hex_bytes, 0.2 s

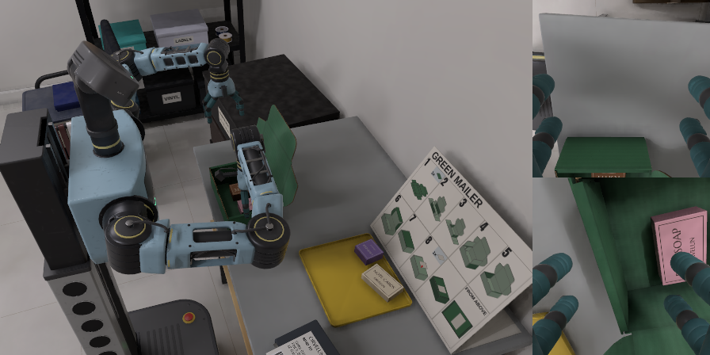R -56 934 950, 4 100 0, -10 1 100, 69, tips 19 -43 131, 19 43 131, -19 42 131, -19 -43 131. L -156 879 1324, 2 100 2, 94 -3 33, 95, tips 18 56 131, 19 -56 131, -19 -56 131, -19 56 131. Base. Camera 1815, -1 66 75, 100 2 0

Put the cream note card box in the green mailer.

7625828158387B6A255FF800800800800800800800800800800800800800800800800800800250800800800800800800800800800800800800800800800
